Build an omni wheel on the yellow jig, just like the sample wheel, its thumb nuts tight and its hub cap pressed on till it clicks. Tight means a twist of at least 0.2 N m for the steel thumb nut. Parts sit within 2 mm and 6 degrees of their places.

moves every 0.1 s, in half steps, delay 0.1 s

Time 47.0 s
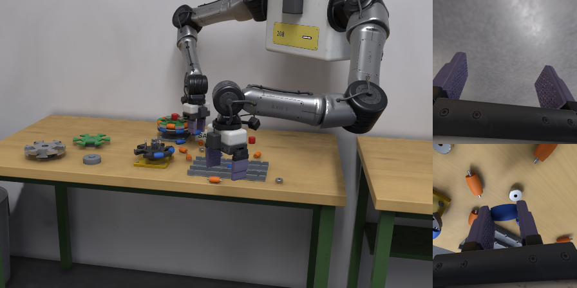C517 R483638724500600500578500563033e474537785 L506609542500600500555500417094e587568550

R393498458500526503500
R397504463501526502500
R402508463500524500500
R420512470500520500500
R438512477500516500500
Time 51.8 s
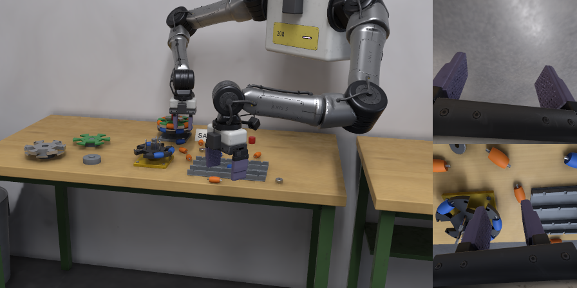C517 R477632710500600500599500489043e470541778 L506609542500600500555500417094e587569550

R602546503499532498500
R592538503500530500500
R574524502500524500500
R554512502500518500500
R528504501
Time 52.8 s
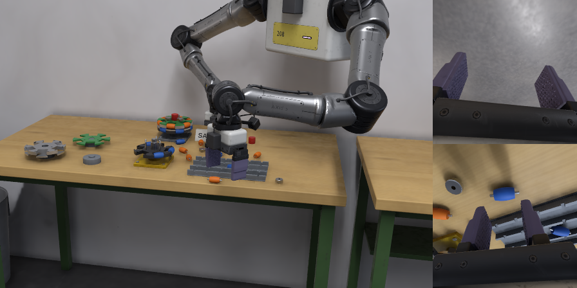C517 R506643711500600500591500458043e474556774 L506609542500600500555500417094e587568550

R498542501500504500500
R500546500499506498500
R500538500
R498530501500502500500
R500522500
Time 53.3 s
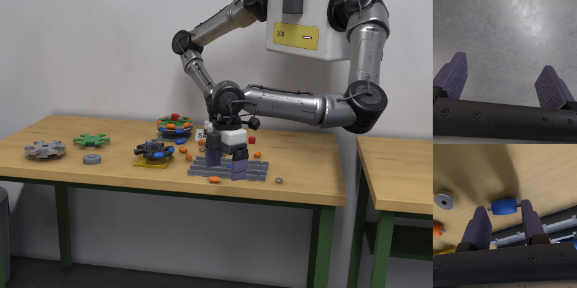C517 R506652711500600500589500455043e475561772 L506609542500600500555500417094e587568550

R500512500
hold
hold
R500500500500500500479
hold
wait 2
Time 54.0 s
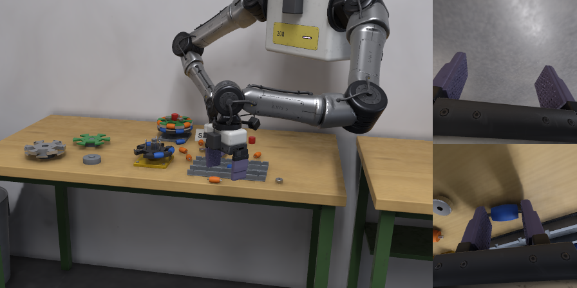C517 R506655711500600500589500455043e476562771 L506609542500600500555500417094e587568550

hold
hold
hold
hold
R494482499
R482464499500502500500e488472507
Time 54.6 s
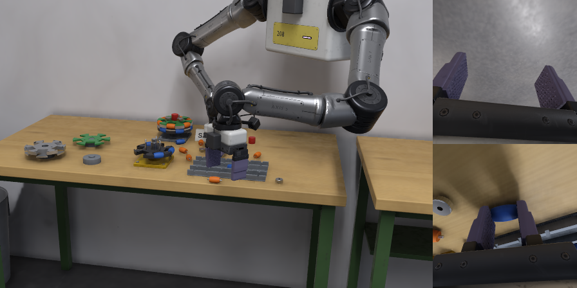C517 R506655711500600500589500455033e476562771 L506609542500600500555500417094e587568550

R453454498500508500500
R427452493500512500500
R403456488500514500500
R389464489500516500500
R383474488500518500500
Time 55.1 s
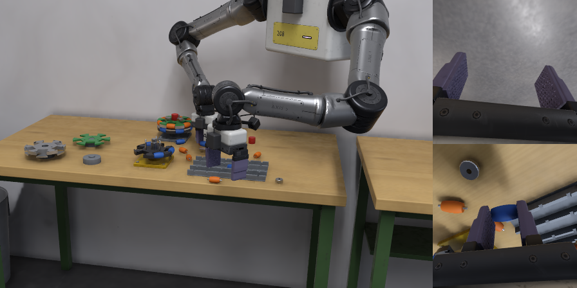C517 R491643710500600500585500448033e472551775 L506609542500600500555500417094e587568550

R387484490500516500500
R404494489500514500500
R426502491500510503500e485492484
R448508494500508503500
R463508498
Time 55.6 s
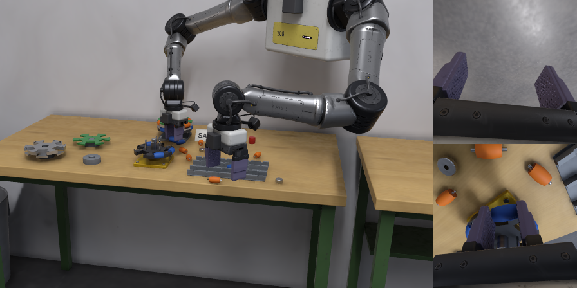C517 R464640707500600500577500437033e468546773 L506609542500600500555500417094e587568550

R482504499500502500500
R493500498
R499500498
hold
R501502502
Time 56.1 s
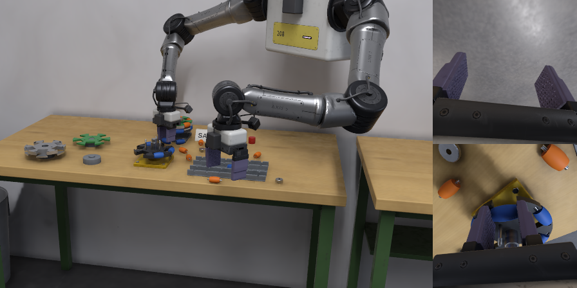C517 R458641706500600500576500435033e467546771 L506609542500600500555500417094e587568550

R500508500500502500500
R499516498
R499516498
R500512500
R501506502
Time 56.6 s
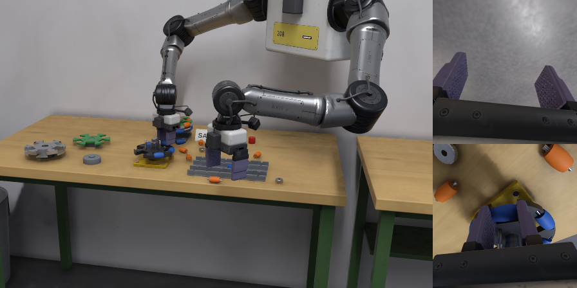C517 R458644706500600500575500434033e467547770 L506609542500600500555500417094e587568550

R501504502500500500510
R500502500500500500507
hold
hold
hold
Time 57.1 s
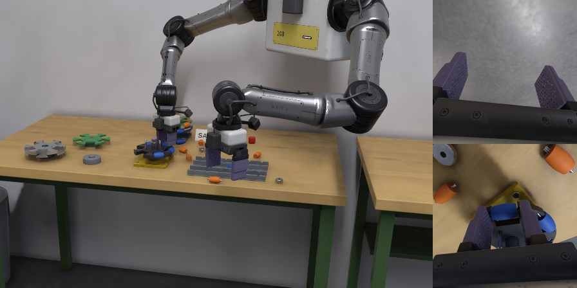C517 R458645706500600500575500434040e467548770 L506609542500600500555500417094e587568550

hold
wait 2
R506484498
R518468494498502501500
R544470482494504505500
R573482467490506510500
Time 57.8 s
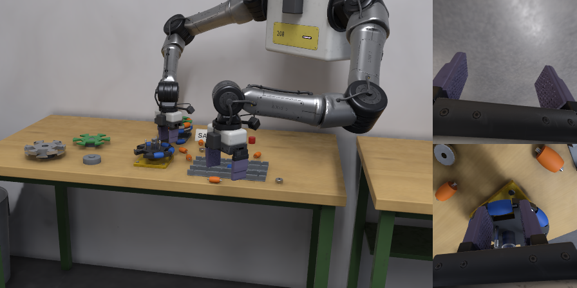C517 R461640705499600499575500433040e467546771 L506609542500600500555500417094e587568550

R596494458487508512500
R605502453484508515500
R610508453484508515500e516558478
R608510454484510515500e519568468
R599510455486510515500
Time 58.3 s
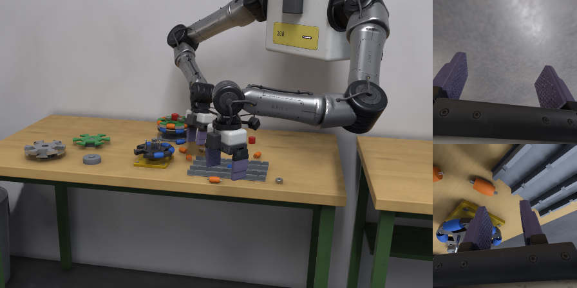C517 R488640693485598486570500428040e471556770 L506609542500600500555500417094e587568550

R590508460488508514500
R572504469488506511500
R552502479493504508500
R527502490
R508500497498500501500
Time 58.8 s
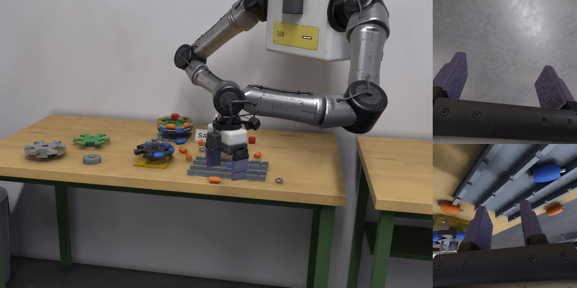C517 R508641685474594478565500424040e478573762 L506609542500600500555500417094e587569550

hold
R498500501
B499500501
B495504511
B490511528
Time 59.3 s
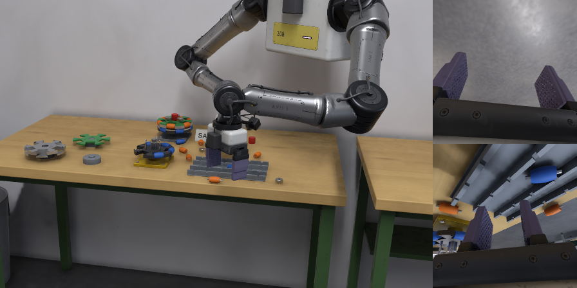C517 R508641684474594478565500424040e479574762 L506608542500600500556500417094e587569551

B485516541
B484516543
B488513532
B495506514
hold
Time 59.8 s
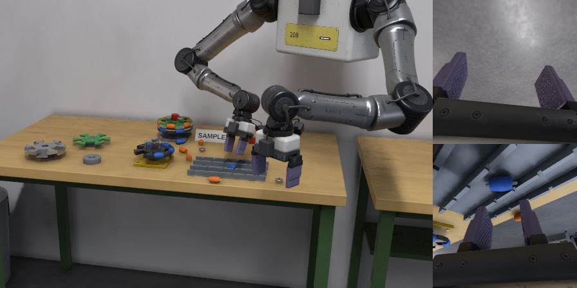C517 R519641673477594474574500433040e479574746 L536609531500600500566500425094e613569550

hold
hold
hold
hold
hold
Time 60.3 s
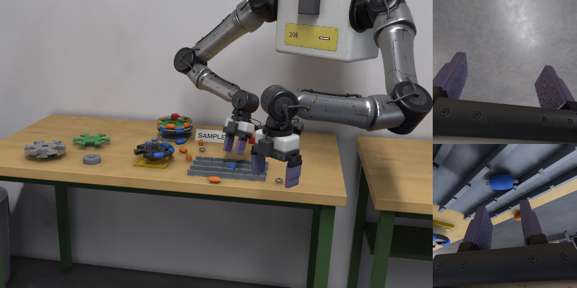C517 R518641673477594474574500433040e479574746 L534609531500600500566500425094e613569550

R500512500504500489503
R499524498510500477500
R496532498514500472500
R497534500514498469500
R500532500514498469500
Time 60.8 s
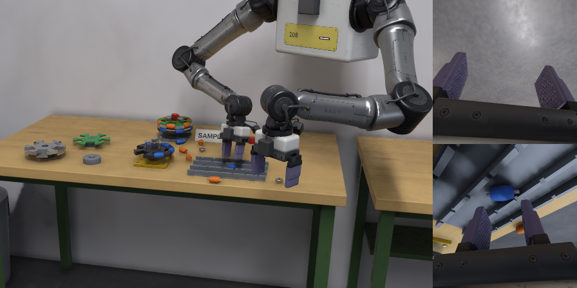C517 R518647673493598482574493433043e477573744 L534609531500600500566500425094e613569550

R497528500512500473500
R499526498507500482500
R499520498504500492500
R501512502
hold
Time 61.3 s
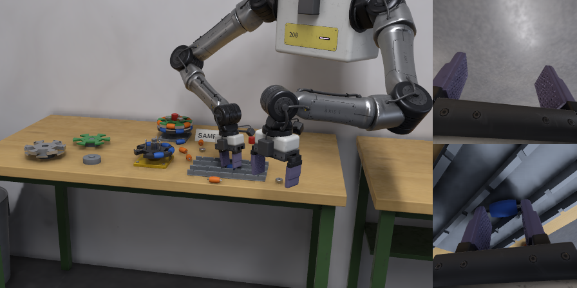C517 R517654673510599490572486432043e476572741 L534609531500600500566500425094e613569550

hold
R500500500500500500479
hold
hold
hold
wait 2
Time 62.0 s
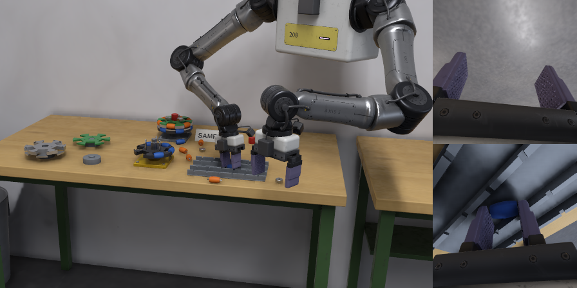C517 R517654673510599490572486432034e476572741 L534609531500600500566500425094e613569550

hold
hold
R498480501
R493456500e482476506
R474434502e474458512
R455420504501500502500e470444520
